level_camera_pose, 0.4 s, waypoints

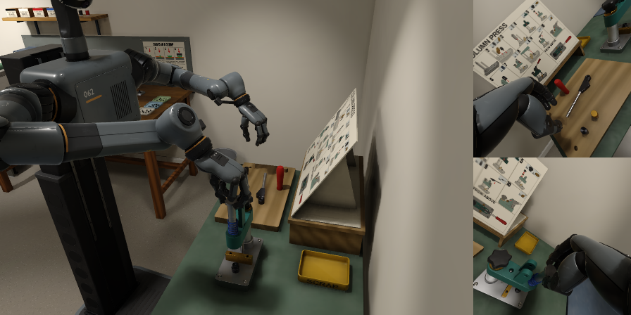R -32 484 668, 2 100 -1, 93 -2 -36, 22, tips 17 25 123, 25 63 125, 6 63 125, -14 43 56. L 39 569 1158, -1 100 0, -80 -1 60, 31, tips 17 -23 124, 26 -70 125, 6 -71 125, -13 -41 66. Base. Camera 742, -2 48 87, 100 4 0
R492621417502600499593498464022t500500500i500500500m500500500r500500500 L510642540499600500420499560031t500500500i500500500m500500500r500500500 B500500500

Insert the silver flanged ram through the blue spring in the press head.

R492629417502600500593498464007t503521494i499488496m500491496 L510642539499600500420499560032t500501500r500500499
